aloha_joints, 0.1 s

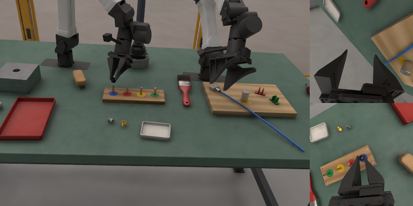R joints 74 4 125 44 127 -100, 273 -52 80, 61 -7 -79, -14 -99 -2, 15. L joints -19 -38 143 34 71 29, 301 306 110, 69 -10 -72, -45 73 -52, 75. Camera 1151 123 576, -83 -2 -56, -7 99 7
[-0.336, -0.664, 2.494, 0.601, 1.247, 0.499, 1.00, 1.296, 0.070, 2.182, 0.770, 2.220, -1.743, 0.20]

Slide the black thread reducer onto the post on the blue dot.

[-0.336, -0.664, 2.494, 0.601, 1.247, 0.499, 1.00, 1.295, 0.071, 2.182, 0.761, 2.220, -1.743, 0.07]
